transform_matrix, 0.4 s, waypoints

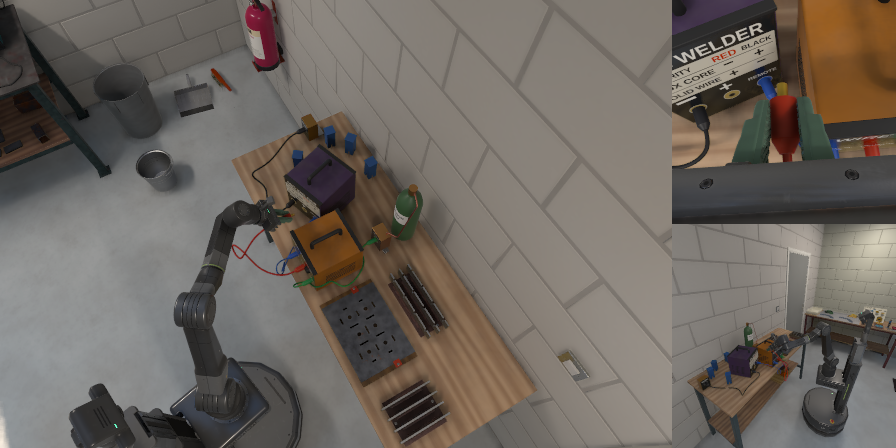R 640 295 245, 69 -20 -70, -25 -97 2, 20. Base. Camera 269 -443 1793, 28 34 -90, 75 -66 -2
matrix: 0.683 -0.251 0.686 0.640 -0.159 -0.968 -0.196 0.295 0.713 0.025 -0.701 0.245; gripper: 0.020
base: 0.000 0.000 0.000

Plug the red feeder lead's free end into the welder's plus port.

matrix: 0.641 -0.169 0.749 0.677 -0.089 -0.985 -0.147 0.340 0.763 0.028 -0.646 0.174; gripper: 0.000
